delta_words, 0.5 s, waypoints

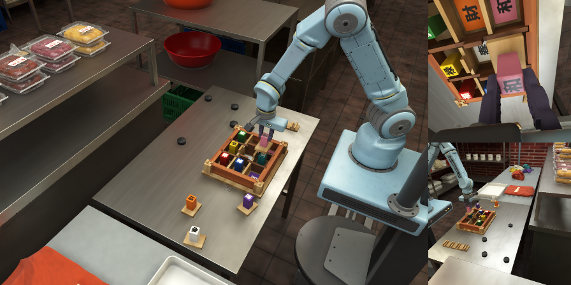R 194 788 947, 0 100 0, 87 0 -50, 25. Camera 938, 2 66 75, 100 -3 0

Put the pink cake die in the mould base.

R right 33 down 15 away 45 tipaway 0 close 10
